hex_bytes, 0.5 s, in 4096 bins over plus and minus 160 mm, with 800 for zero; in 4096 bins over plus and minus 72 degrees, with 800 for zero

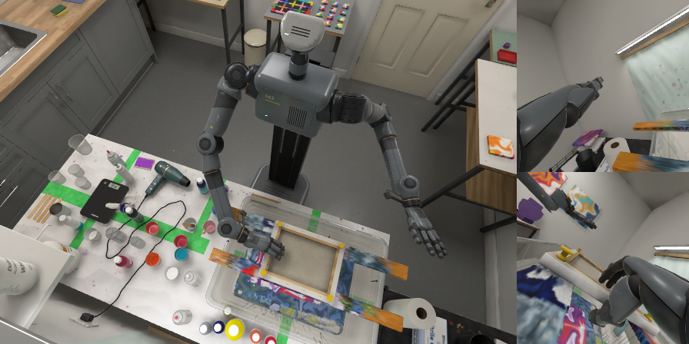R 81 1141 232, 58 77 -25, 71 -63 -32, 54, tips 17 11 124, 27 82 125, 6 82 125, -16 82 121. L 576 1009 224, -15 67 -73, -30 67 67, 28, tips 58 -103 74, 33 -143 97, 6 -153 101, -22 -144 97. Base. Camera 1365, 1 89 46, 100 -1 0

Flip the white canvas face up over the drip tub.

812A455A57CF8107D88C28007F38007ED79A8008007968008067A7800800800800800800800B39800800800800800800800800800800800800800800800
